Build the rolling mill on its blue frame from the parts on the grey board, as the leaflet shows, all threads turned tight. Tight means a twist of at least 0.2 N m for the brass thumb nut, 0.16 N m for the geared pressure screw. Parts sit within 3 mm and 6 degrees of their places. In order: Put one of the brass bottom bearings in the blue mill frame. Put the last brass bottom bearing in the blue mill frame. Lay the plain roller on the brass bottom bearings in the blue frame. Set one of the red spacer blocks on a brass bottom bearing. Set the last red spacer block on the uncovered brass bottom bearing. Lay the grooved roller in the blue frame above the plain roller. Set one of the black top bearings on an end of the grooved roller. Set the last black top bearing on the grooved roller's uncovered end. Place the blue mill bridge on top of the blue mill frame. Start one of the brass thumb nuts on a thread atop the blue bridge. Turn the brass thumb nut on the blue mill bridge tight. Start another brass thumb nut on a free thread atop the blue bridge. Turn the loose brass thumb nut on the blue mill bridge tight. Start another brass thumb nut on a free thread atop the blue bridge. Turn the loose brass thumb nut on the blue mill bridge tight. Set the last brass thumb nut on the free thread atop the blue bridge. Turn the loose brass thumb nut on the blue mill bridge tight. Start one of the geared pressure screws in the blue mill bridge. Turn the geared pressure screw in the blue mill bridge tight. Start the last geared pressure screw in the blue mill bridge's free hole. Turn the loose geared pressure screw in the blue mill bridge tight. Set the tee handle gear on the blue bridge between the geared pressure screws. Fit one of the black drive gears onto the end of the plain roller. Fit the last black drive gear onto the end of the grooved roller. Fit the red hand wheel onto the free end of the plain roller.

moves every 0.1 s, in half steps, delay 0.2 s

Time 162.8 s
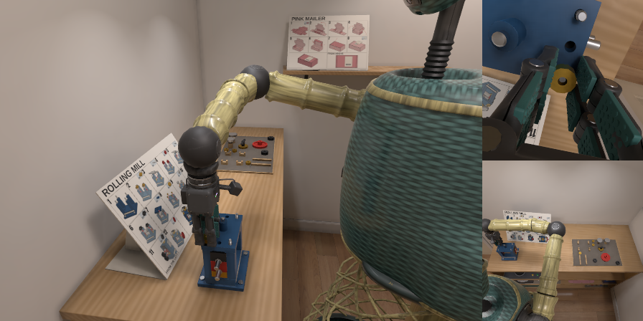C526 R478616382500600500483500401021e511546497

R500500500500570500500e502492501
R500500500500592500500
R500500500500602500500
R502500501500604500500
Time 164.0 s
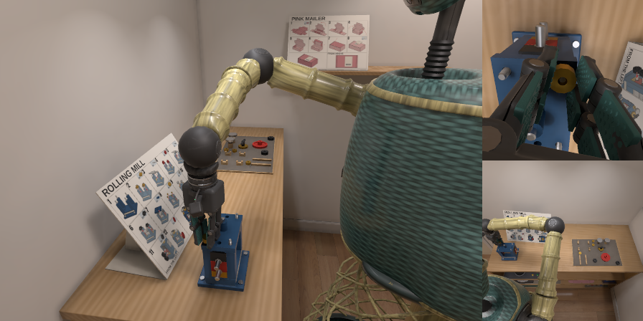C526 R478616382500600500417500555021e514530494

R503498499500604500500
R503498499501604498500
R503498499501604498500
R503498499500604500500
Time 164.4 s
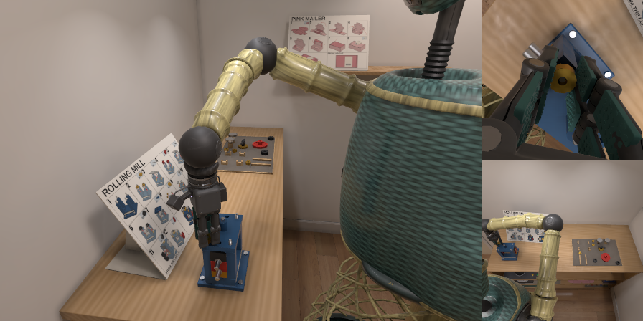C526 R478616382500600500481500598021e517521490

R503498499500604500500
R503498499500604500500
R501498498500604500500
R501498498500604500500
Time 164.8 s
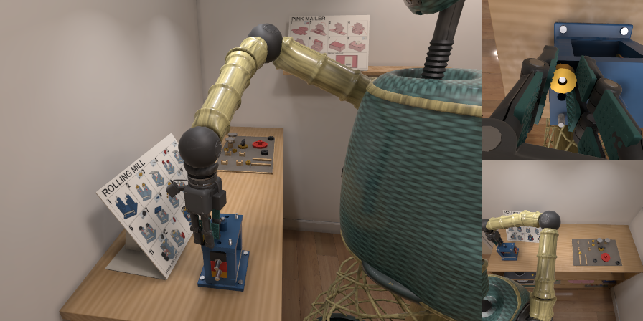C526 R478616382500600500565500576020e520511485

R501498498500604500500
R501498498500600500500
R501498498500584500500
R501498498500560500500
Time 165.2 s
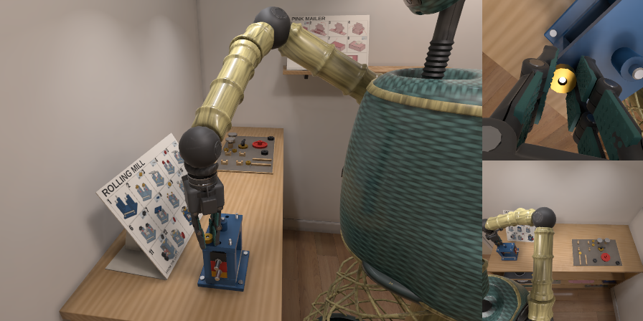C526 R478616382500600500600500508020e525500477

R501498498501534498500
hold
hold
R501498498500498500512
